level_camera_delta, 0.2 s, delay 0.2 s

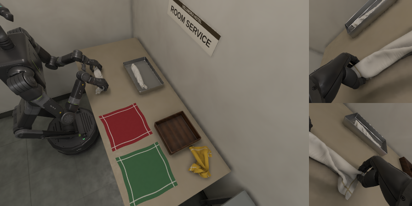R -346 1032 831, 0 100 0, 89 0 45, 0, tips 16 44 122, 21 60 125, 4 59 124, -13 54 122, -27 56 109. L -445 1058 1043, 0 100 0, -89 0 -45, 29, tips 16 -29 123, 21 -70 125, 4 -75 125, -13 -71 122, -28 -74 110. Base. Camera 1875, 7 82 56, 100 -8 0

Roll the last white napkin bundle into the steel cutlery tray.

R500500500500500500499t503522489i499483493m500494497r500500500l500501500 L500500500500500500471t502481495i500512498m500509499r500507500l500507500 B500500500
